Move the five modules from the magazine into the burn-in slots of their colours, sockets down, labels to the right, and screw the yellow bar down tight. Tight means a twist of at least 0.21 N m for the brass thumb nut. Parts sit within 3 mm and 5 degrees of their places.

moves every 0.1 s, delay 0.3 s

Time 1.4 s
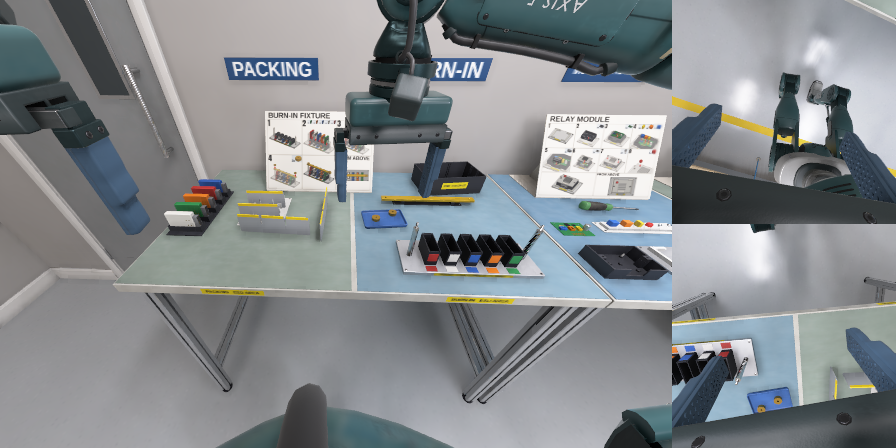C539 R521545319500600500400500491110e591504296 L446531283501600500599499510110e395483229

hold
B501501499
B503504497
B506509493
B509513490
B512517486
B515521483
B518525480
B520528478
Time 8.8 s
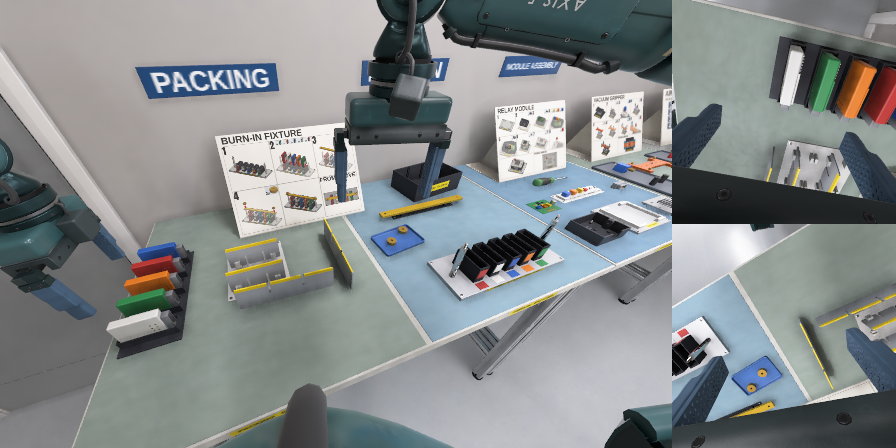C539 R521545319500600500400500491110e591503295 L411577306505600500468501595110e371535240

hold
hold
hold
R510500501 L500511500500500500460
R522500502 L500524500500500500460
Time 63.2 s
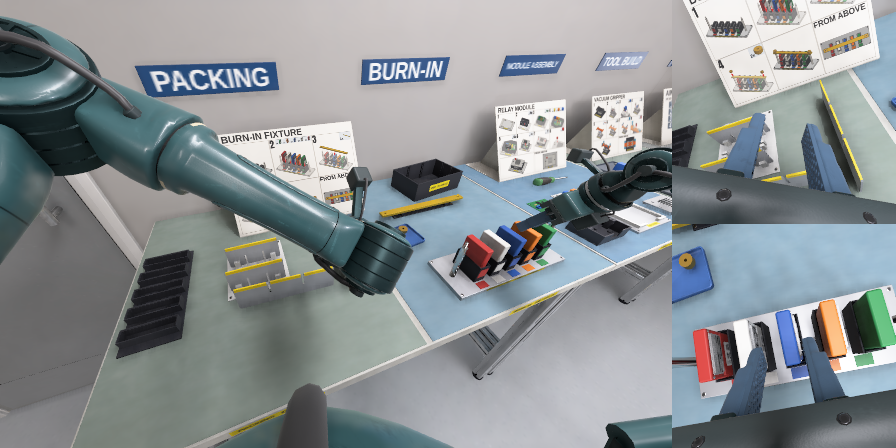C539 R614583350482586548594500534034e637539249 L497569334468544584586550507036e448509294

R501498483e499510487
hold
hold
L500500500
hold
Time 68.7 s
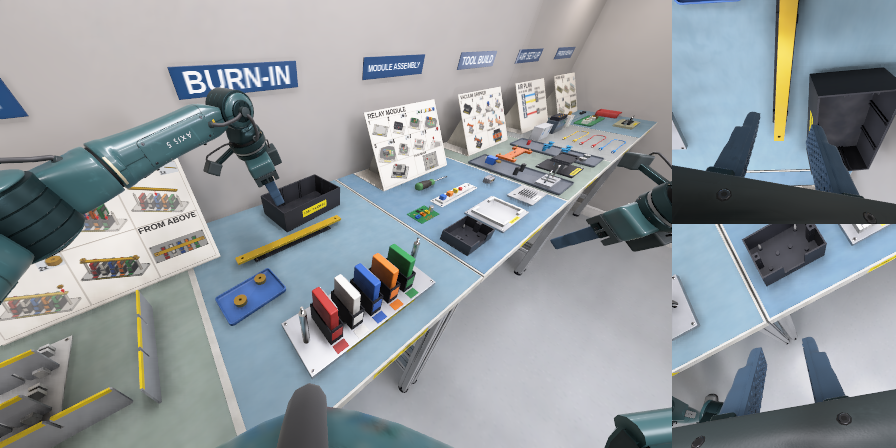C539 R615578331482586547594501534034e638547233 L468577370517596522456487589045e418537295

hold
hold
L501511500
L501524500499501500500
L501538501
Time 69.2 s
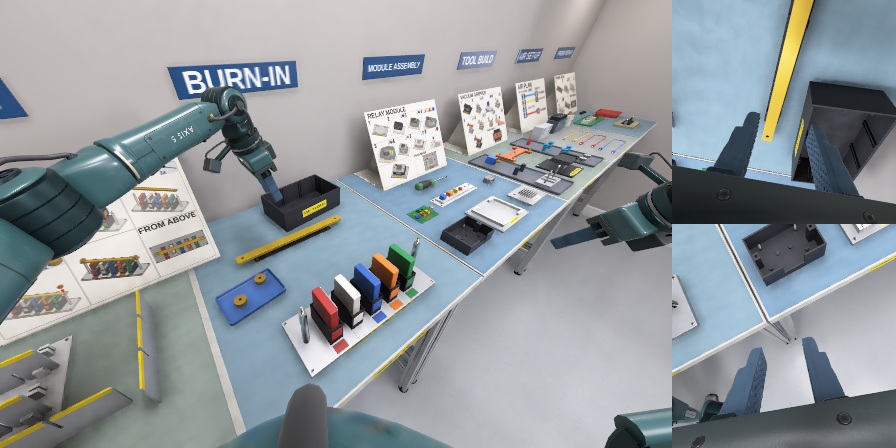C539 R615578331482586547594501534034e638547233 L466578373521597515441500581045e423537297

L502546501498501499500
L503550501
L502550501499501499500
L501548500
L501543500
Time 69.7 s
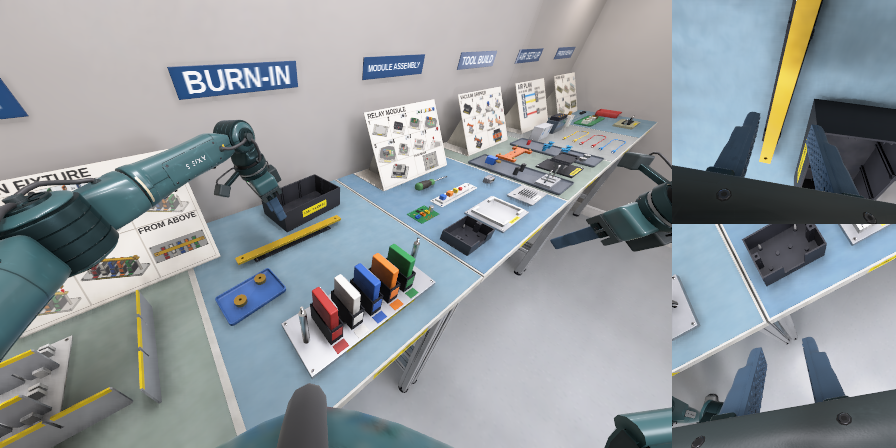C539 R615578331482586547594501534034e638547233 L467595373522597513442503582045e423544297

L500533500
L500522501
L500511501
L500504500
hold
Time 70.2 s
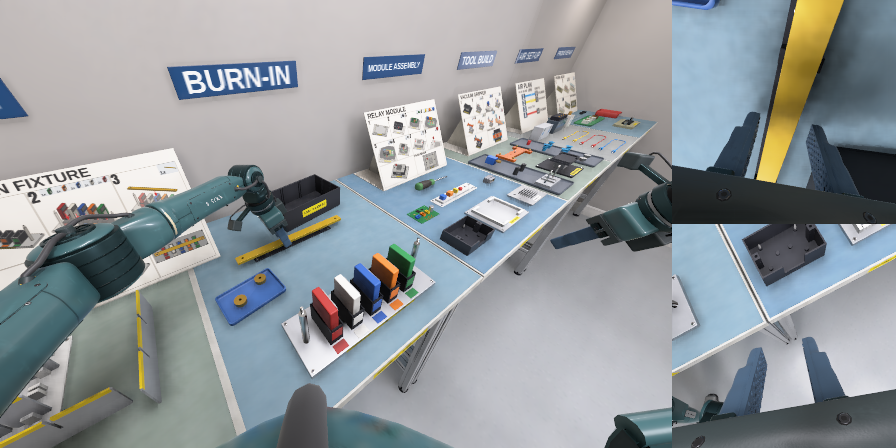C539 R615578331482586547594501534034e638547233 L467617373523597512443504582045e427555297

hold
L500499500500500500464
hold
hold
L500500500
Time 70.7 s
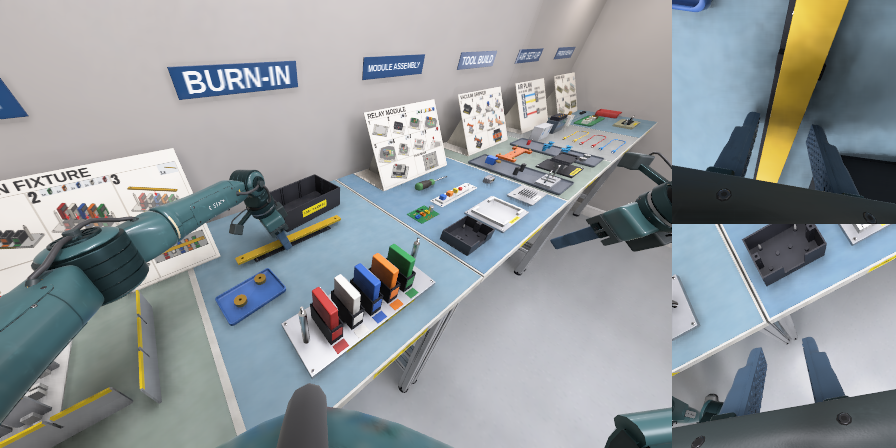C539 R615578331482586547594501534034e638547233 L467619373523597512443503582044e427557296

hold
hold
L500498500
L500488500
L500474501
L501460500
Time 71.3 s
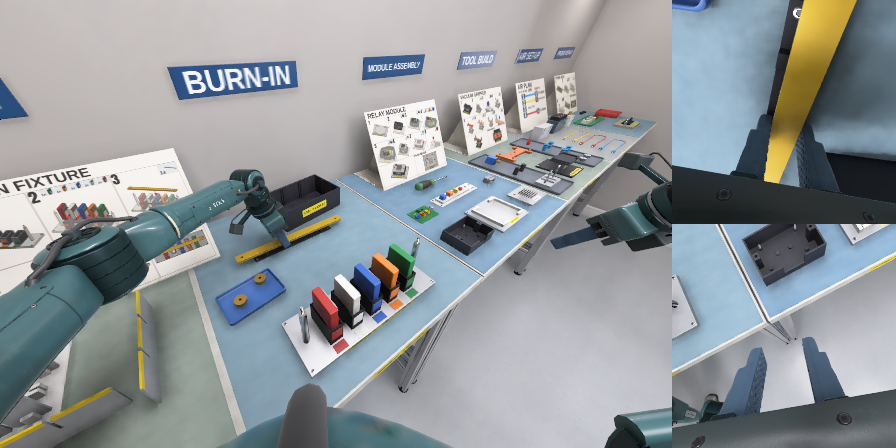C539 R615578331482586547594501534034e638547233 L467619373523597512443503582024e427557296

L504451495
L514451484
L526458471499500499500
L534469462
L538477457
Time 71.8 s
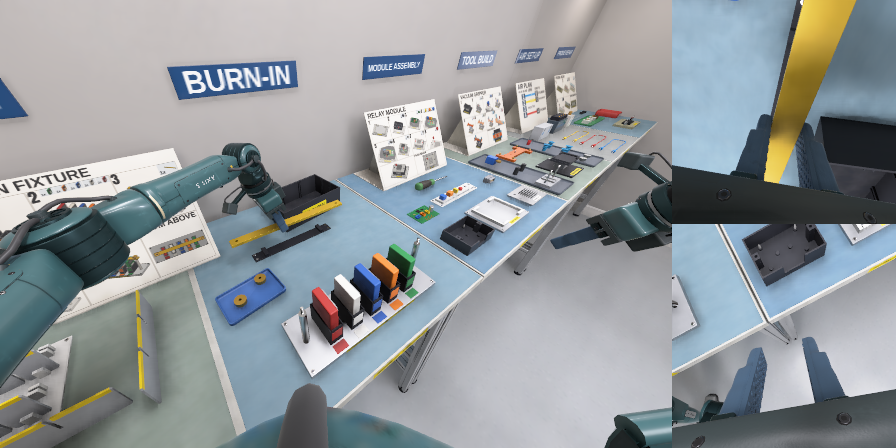C539 R615578331482586547594501534034e638547233 L468601372523597512443503582024e424550297

L541482454
L542485453
L542487454
L542487454
L542487454
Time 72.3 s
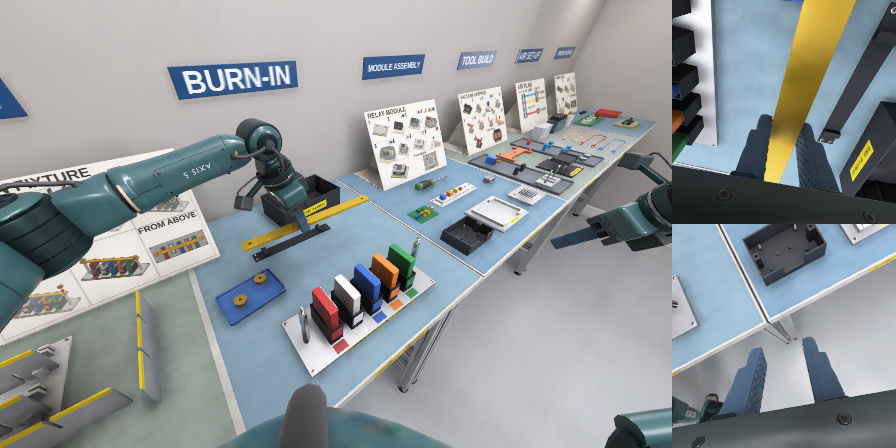C539 R615578331482586547594501534034e638547233 L487587351523597513442503582024e417543295

L541489455
L535495462
L526502471
L514510484
L506515494
